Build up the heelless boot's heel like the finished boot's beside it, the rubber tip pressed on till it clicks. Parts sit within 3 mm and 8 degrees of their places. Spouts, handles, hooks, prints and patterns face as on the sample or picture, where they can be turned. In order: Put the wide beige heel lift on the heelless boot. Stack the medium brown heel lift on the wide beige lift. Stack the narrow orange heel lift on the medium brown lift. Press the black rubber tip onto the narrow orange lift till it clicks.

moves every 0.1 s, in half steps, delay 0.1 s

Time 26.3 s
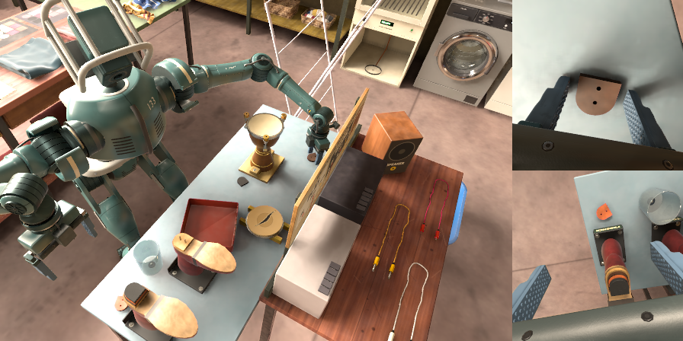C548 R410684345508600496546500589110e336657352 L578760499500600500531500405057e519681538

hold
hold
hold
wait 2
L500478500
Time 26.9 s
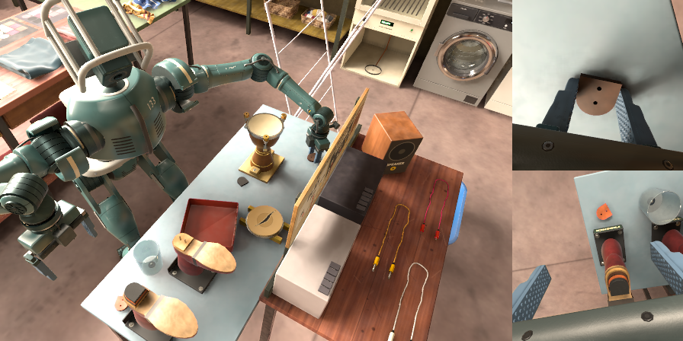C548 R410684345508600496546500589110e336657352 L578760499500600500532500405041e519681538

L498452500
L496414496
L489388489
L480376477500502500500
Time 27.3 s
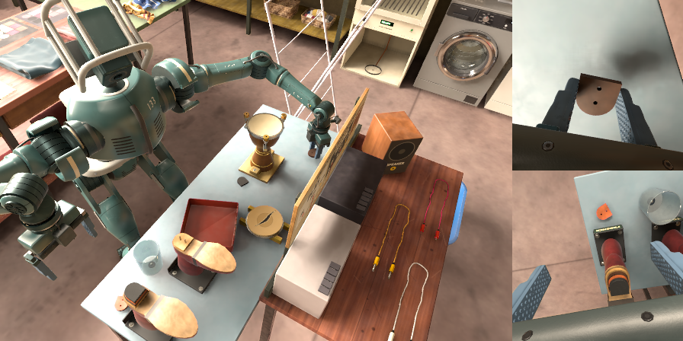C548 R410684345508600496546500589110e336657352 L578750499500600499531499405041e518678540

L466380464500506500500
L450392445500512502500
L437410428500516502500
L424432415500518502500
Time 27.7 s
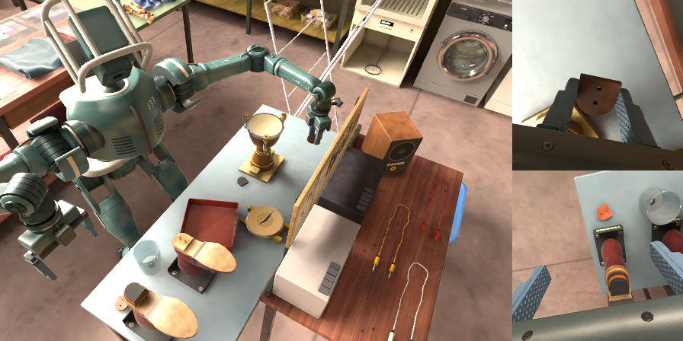C548 R410684345508600496546500589110e336657352 L571725491501600499527499404041e517674543

L416450409500520500500e514478471
L413468403500520500500e516478465
L411480402500520502500e519478455
L409486402500522502500
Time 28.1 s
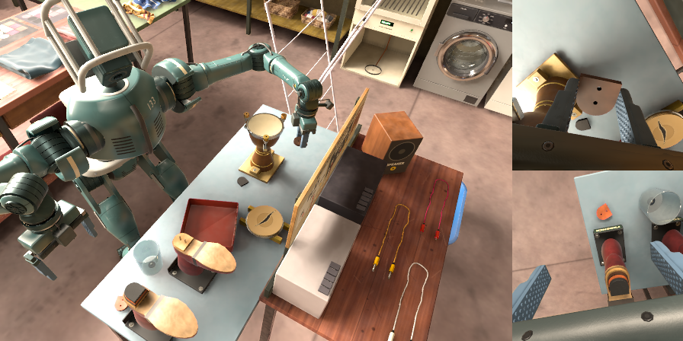C548 R410684345508600496546500589110e336657352 L554713472501600500514499401041e519669537

L409486400500522502500
L409488400498522502500
L409488400498520502500
L409486402500520500500e514476411
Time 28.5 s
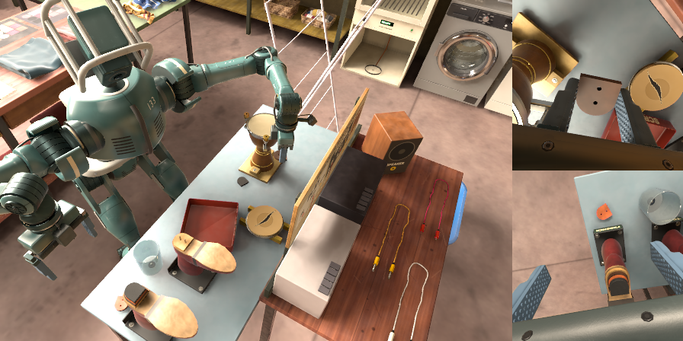C548 R410684345508600496546500589110e336657352 L536710451500600500498500400041e524666524

L409486400500520500500e508470401
L409486400498522502500
L411486402498522502500
L411486402500520500500
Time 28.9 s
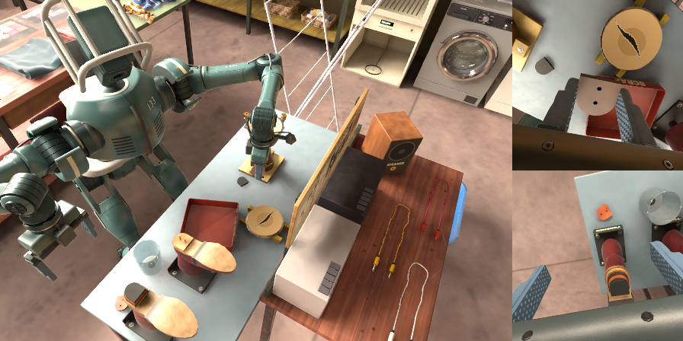C548 R410684345508600496546500589110e336657352 L517707430500600500483500402041e526660503

L409486400500520500500
L409486400498522500500
L411486402498522500500e455482389
L411488402498520500500e445482391
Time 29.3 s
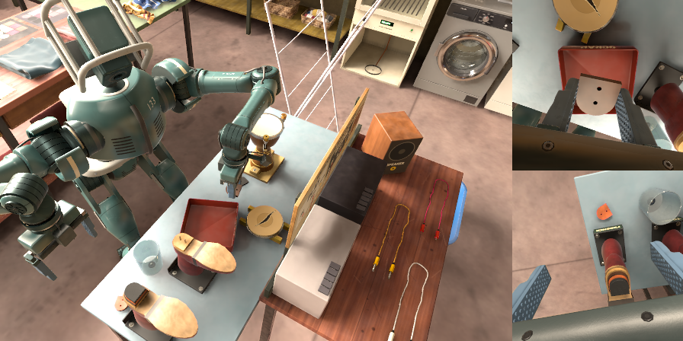C548 R410684345508600496546500589110e336657352 L498704408500600500468500405041e521657479

L411488400498520500500
L409490402498518500500
L412496404500516500500
L422506413500510500500
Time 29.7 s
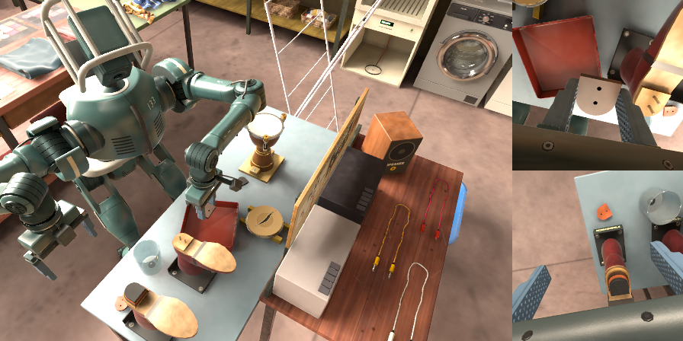C548 R410684345508600496546500589110e336657352 L479702387500600500454500411041e508655456

L437514430498506500500
L465520458
L491522485
L502518498
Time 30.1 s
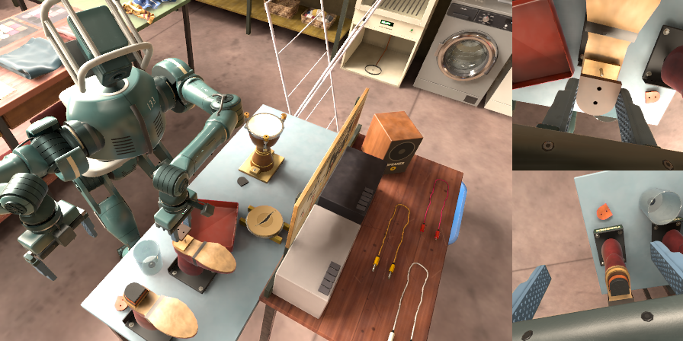C548 R410684345508600496546500589110e336657352 L466704373500600500450500414041e493657442

L502512502
hold
hold
hold
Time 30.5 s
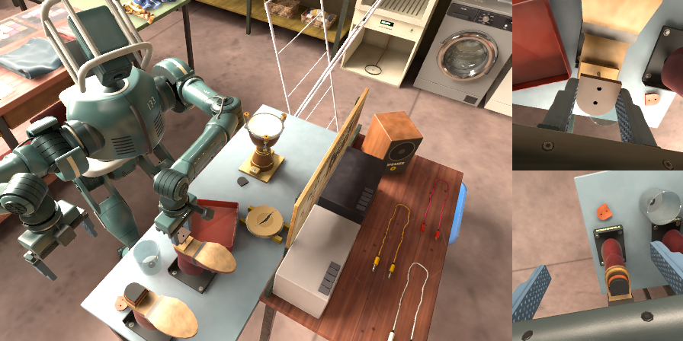C548 R410684345508600496546500589110e336657352 L466707373500600500450500414041e494658442

L502502500
L502506498
L502510498
L502512500
L502512500
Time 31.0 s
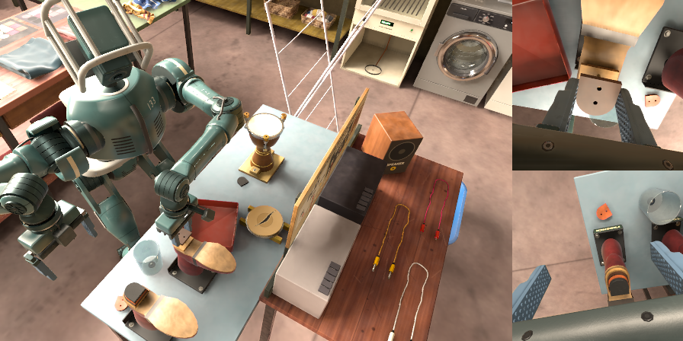C548 R410684345508600496546500589110e336657352 L467708372500600500450500414041e494659442

L500512500
L500512500
L500512500
L500510500
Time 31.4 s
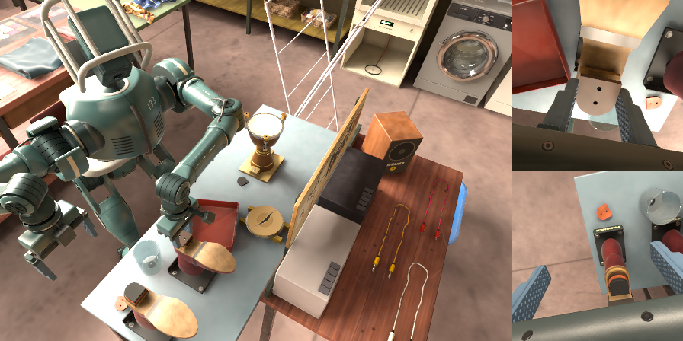C548 R410684345508600496546500589110e336657352 L467711372500600500450500414041e495660442

L500510500
L500512500
L500512500
L500512500
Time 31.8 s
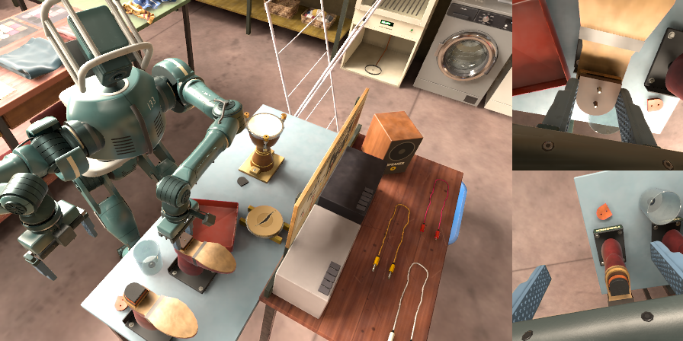C548 R410684345508600496546500589110e336657352 L467713372500600500450500414041e495661442

L500510500
L500516500
L500500500
hold
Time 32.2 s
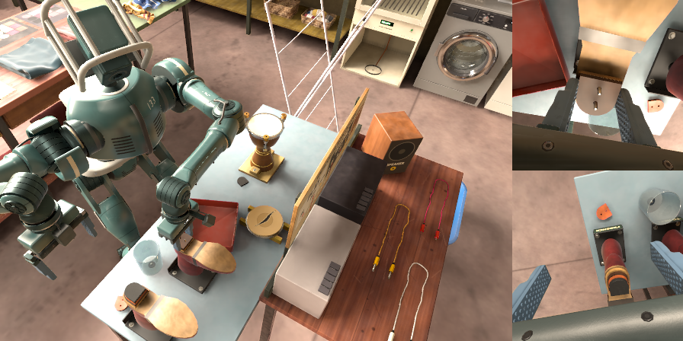C548 R410684346508600496546500589110e336657352 L467714372500600500450500414041e495662441

hold
hold
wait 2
L500500500500500500514
hold
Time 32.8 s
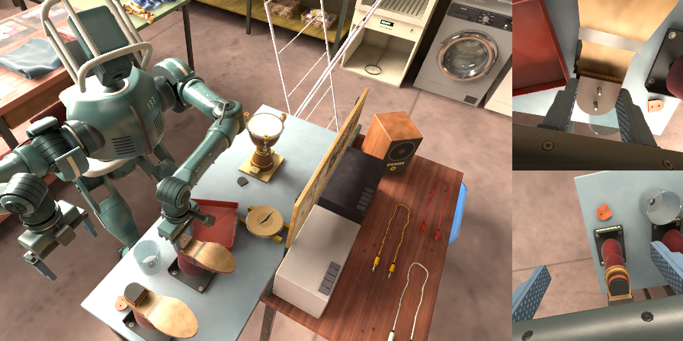C548 R410684345508600496546500589110e336657352 L467714372500600500450500414041e495662442

R500502500500500500460 L500498500
R502518500500500500460 L500480500
R504542500500498500460 L503460508500498500500
R508576499500490498462 L513448543500488498500
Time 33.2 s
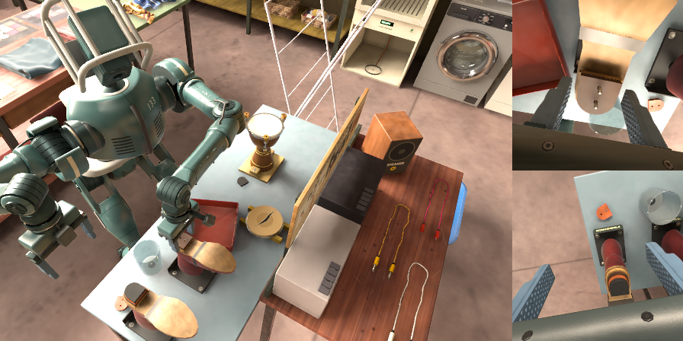C548 R410685345508600496546500589096e336657352 L467712372500600500450500414055e495661442

R512602501498484496500 L526450585498474494500
R514616501498480496500 L535464612497458492500
R512618501498480496500 L538480624497446490500
R512620499500480496500 L540490628499440488500
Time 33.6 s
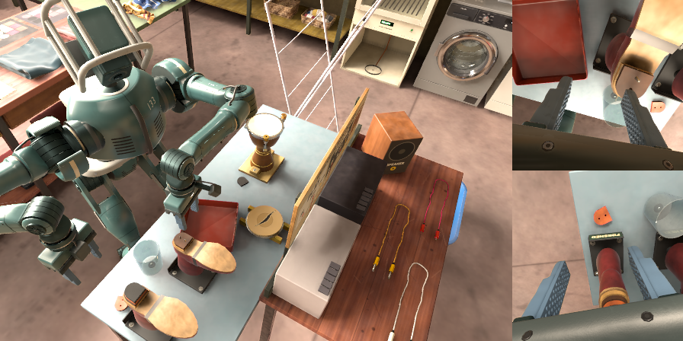C548 R413705345510599496537500593060e334665352 L471703387504600498465499406055e505654453

R512618499498480496500 L541496630501438488500
R514618499498478496500 L541498632503438488500e541472600
R516618501500480494500e511522491 L541500634503438488500e533474602
R514614499500484496500e519524487 L541500634505438490500e527482604
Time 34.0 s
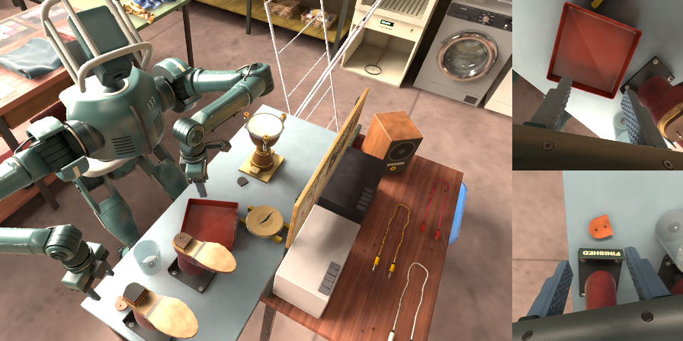C548 R416731345513599497522500597058e334671351 L479701414513599501508499400055e516648474

R512604499500490498500 L541500632505440490500e523492605
R512576499498494498500 L538500626507446489500e517496603
R508548497 L534500616507454491500e511502600
R504522498 L524500587506470496500e505506580
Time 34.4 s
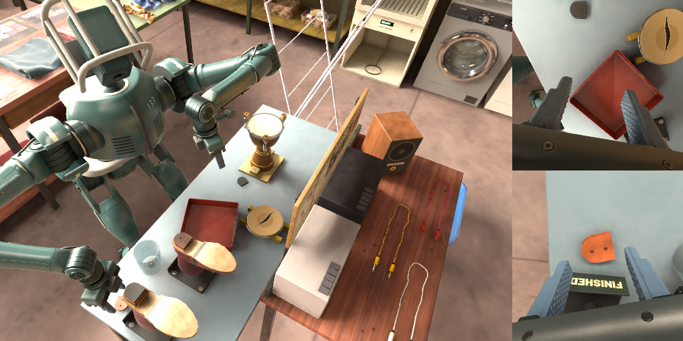C548 R418752345515599498514500599058e339674348 L487701441519598510548499413055e521645496

L516500557504486498500
L508500528
hold
hold
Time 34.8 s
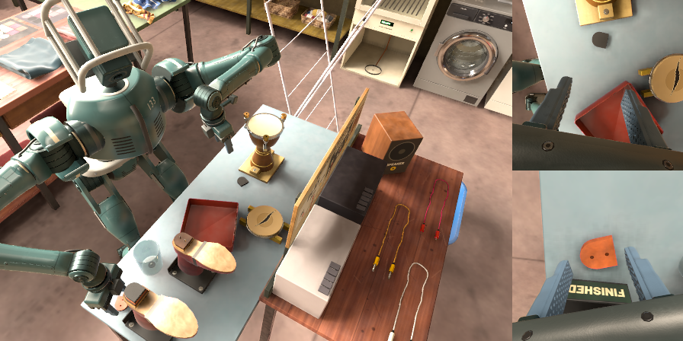C548 R419755345515599497514500599058e340674348 L491701454519597514560500420055e521647509

hold
R500502500
R502506500
R502512500
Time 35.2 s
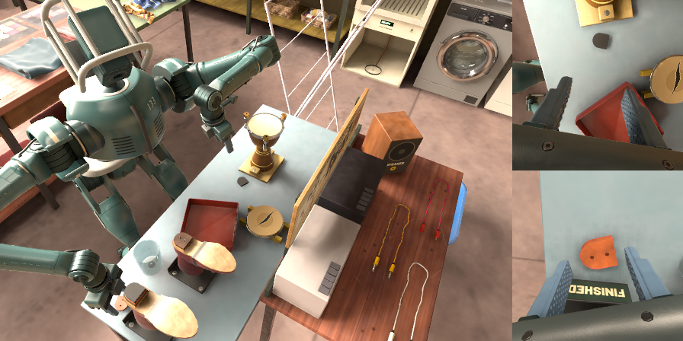C548 R419755345515599497514500599058e340674348 L491701455520597515560500420055e521647508

R502512500
R502512500
R502510500
R502512500
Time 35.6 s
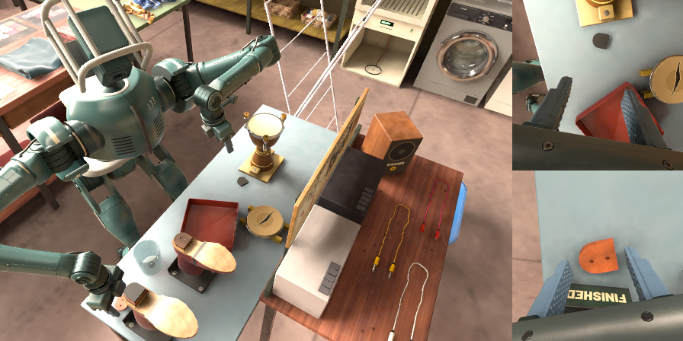C548 R419757345515599497514500599058e341675347 L491701455520597515560500420055e521647508

R500512500
R500512500
R500510500e498512500 Le500500498
R500500500e500500500 Le500500500
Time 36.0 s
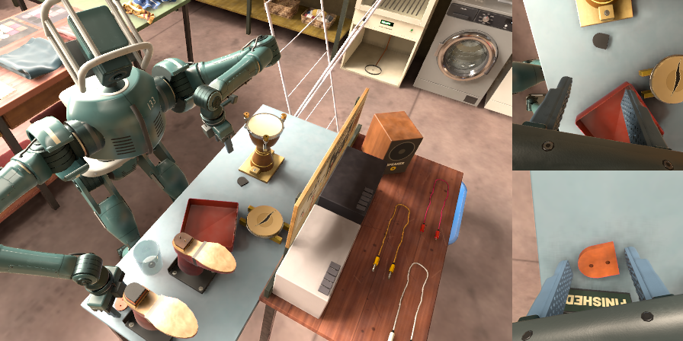C548 R420759345515599498514500599058e342675346 L491701455520597515560500420055e521647508

hold
hold
hold
hold
hold
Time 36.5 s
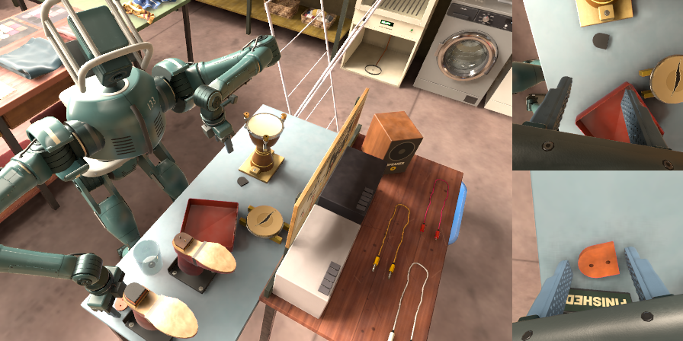C548 R420759345515599498514500599058e342675347 L491701454520597515560500420055e521647508

R500500500500500500468
hold
hold
hold
hold
